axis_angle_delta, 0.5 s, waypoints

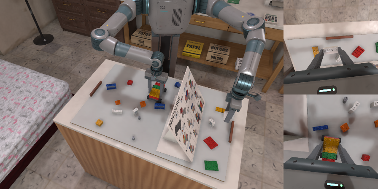R 580 -112 929, 1 0 -100, -39 -92 0, 63. L 773 281 947, 1 0 -100, 95 -31 1, 62. Base. Camera 1431 -173 1876, -66 -2 -75, -1 100 -2

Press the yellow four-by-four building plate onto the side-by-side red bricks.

right position: -0.1 0.0 -1.9; rotation: 0.30 0.95 0.13 0.6; gripper: 5.3
left position: 0.2 -0.1 0.2; rotation: 0.15 0.99 0.04 0.3; gripper: 5.2
base: 0.0 0.0 0.0
